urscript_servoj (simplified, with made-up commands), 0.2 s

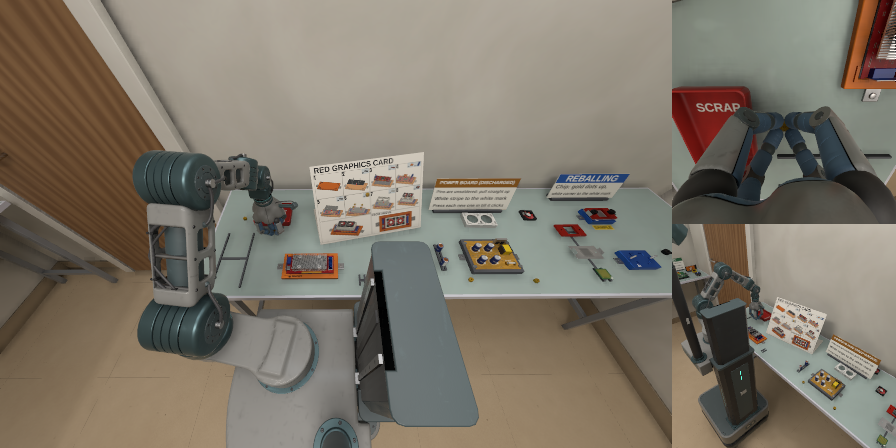R joints 11 86 34 102 0 44 -142, 178 -431 49, 0 0 -100, 71 71 0, 10, tips 0 -14 158, 15 0 157, 0 15 158, -15 0 157. Torso joints 581. Base. Head -90 52. Camera -60 87 747, 0 -62 -79, -100 0 0
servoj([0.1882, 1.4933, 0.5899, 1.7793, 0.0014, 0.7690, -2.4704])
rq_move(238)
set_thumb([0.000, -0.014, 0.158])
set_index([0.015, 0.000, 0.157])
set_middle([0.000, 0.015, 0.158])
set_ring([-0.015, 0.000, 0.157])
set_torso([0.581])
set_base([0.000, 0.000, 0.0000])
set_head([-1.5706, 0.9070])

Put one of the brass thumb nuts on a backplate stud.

servoj([0.1527, 1.6090, 0.4623, 1.9020, 0.0020, 0.7747, -2.5084])
rq_move(255)
set_thumb([0.000, -0.010, 0.156])
set_index([0.011, 0.000, 0.156])
set_middle([0.000, 0.009, 0.156])
set_ring([-0.012, 0.000, 0.156])
